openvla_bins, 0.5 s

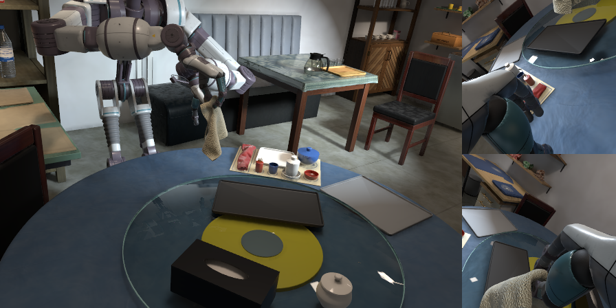R -61 -181 1393, 9 94 34, 87 9 -48, 3, tips 23 50 152, 31 73 155, 6 72 154. L -123 -134 1757, -10 90 42, -83 -31 46, 50, tips 21 -23 153, 30 -93 154, 6 -93 154. Base. Camera 794, 9 -90 -43

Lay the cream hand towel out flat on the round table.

101 109 147 123 138 124 0 128 128 128 128 128 128 128 128 128 128 128 128 128 128 128 107 128 128 128 128 128 128 128 128 128 128 128 128
